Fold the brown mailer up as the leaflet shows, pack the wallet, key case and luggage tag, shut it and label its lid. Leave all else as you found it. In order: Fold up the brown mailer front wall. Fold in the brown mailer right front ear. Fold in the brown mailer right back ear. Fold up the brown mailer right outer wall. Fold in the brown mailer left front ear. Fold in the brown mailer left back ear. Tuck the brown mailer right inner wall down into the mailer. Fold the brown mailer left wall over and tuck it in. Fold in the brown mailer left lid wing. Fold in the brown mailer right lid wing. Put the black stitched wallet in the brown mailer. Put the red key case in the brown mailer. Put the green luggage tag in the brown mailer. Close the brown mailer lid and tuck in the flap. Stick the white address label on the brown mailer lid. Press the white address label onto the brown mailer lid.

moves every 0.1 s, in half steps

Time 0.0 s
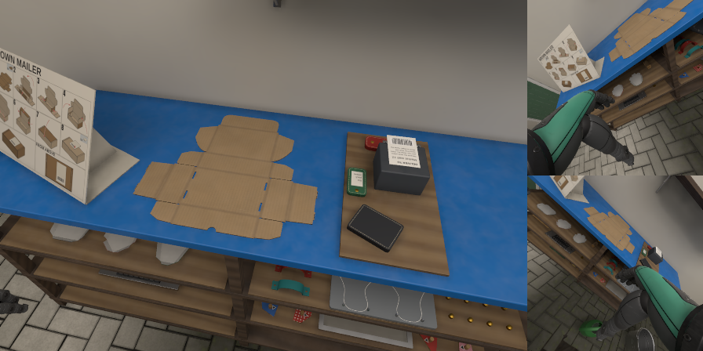C548 R486627250500600499509501600096t515488623i521606624m504606625r487607622l472604602e506559146 L393648292500600500491500400096t515512623i521394624m504394625r487393622l472396602e332644228

hold
B501499500
B504498501
R500500500 B509495501
B514493502
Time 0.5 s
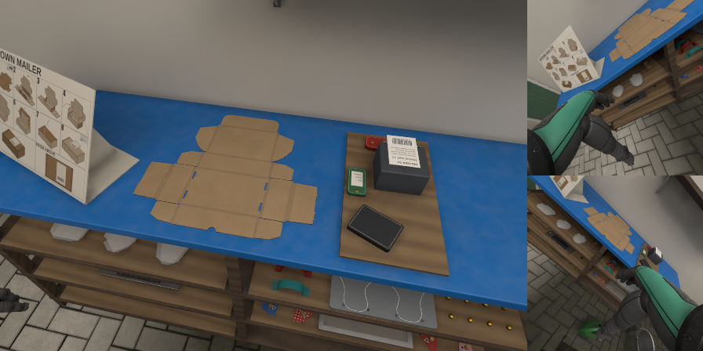C548 R486627251500600500508500600096t515488623i521606624m504606625r487607622l472604602e507559148 L393647292500600500491500400096t515512623i521394624m504394625r487393622l472396602e332644229

L501502504 B519490503
B524488504
B528486504
B531484504
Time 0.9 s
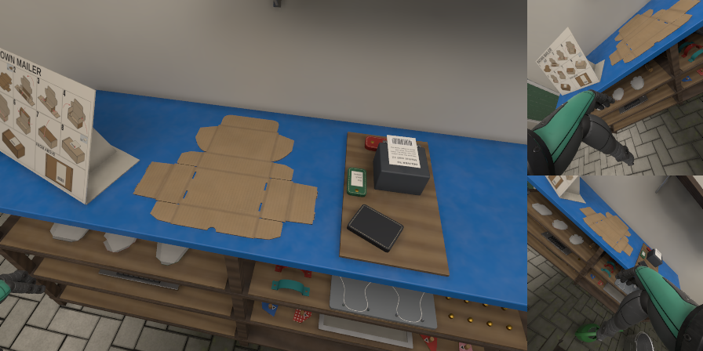C548 R491627261500600499508501600096t515488623i521606624m504606625r487607622l472604602e512559157 L398648301500600500492500400096t515512623i521394624m504394625r487393622l472396602e337644237

B535482505
B538480505
B541479506
B543478506
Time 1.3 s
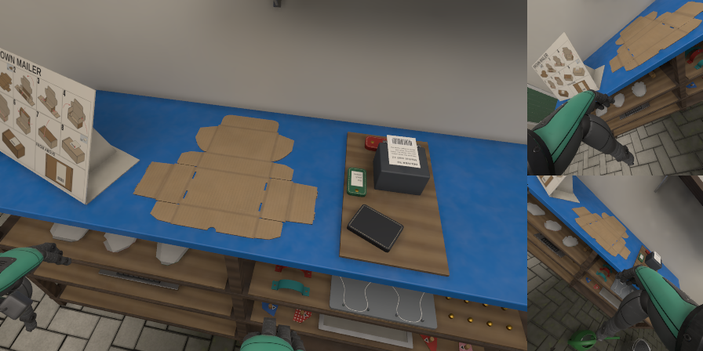C548 R499627277500600499506501600096t515488623i521606624m504606625r487607622l472604602e521559173 L405648316500600500493500400096t515512623i521394624m504394625r487393622l472396602e345644250

B545477506
B547476506
B548476507
B548476507
